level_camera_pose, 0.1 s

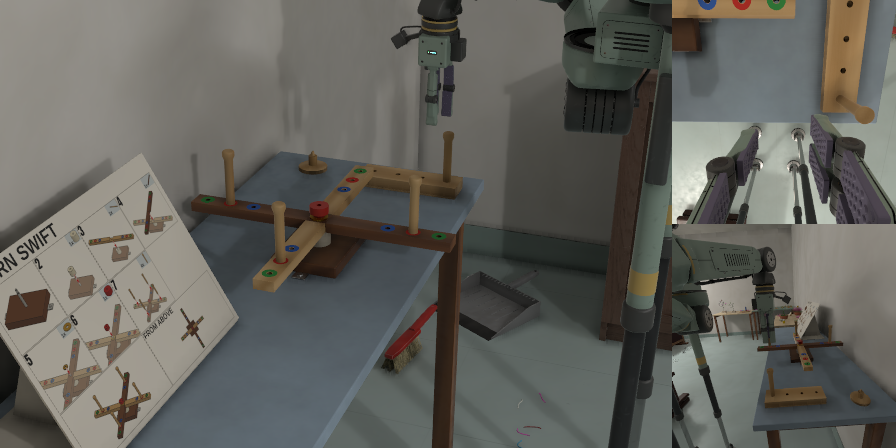R 177 692 1881, 0 100 0, 35 0 94, 44. Base. Camera 898, 0 44 90, 100 1 0
R544673720500600500535500594044 B500500500

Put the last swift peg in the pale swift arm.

R549676733500600500535500594044
